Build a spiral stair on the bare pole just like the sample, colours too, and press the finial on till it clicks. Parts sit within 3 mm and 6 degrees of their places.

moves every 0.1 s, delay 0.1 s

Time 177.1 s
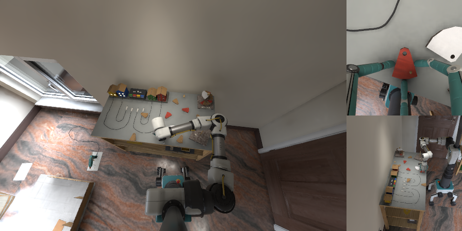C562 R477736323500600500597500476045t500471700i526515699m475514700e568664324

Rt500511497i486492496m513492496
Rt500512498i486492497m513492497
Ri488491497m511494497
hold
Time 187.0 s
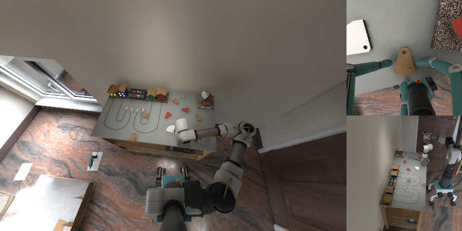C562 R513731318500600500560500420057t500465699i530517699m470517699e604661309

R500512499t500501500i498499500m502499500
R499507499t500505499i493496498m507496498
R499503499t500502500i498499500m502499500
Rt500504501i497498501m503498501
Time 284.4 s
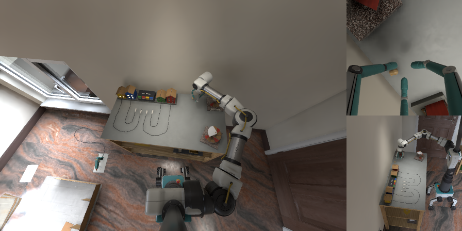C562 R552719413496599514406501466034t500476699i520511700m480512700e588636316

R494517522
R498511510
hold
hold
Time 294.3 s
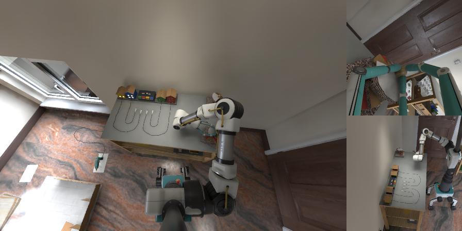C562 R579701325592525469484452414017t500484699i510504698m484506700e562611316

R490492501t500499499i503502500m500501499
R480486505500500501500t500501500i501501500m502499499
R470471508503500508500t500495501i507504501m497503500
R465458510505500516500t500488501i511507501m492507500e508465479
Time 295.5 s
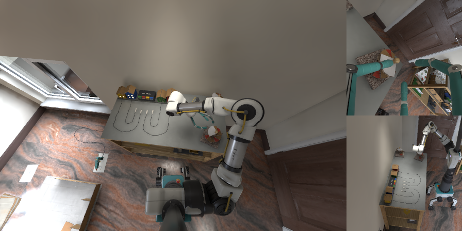C562 R560679332577557473499459409055t500466700i529517699m471517699e568592303

hold
hold
hold
R500499498
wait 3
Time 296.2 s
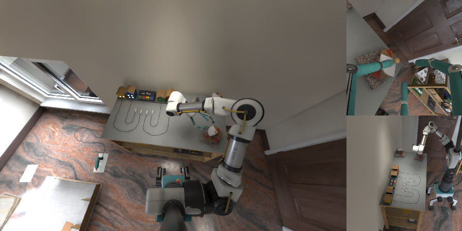C562 R560679331578557473499459409055t500466700i529517699m471517699e568592303

hold
hold
hold
hold
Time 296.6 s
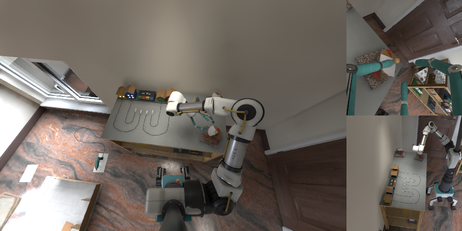C562 R560679331578557473499459409055t500466700i529517699m471517699e568592303

hold
hold
hold
hold
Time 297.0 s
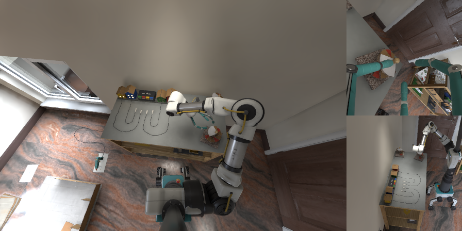C562 R560679331578557473499459409055t500466700i529517699m471517699e568592303

done
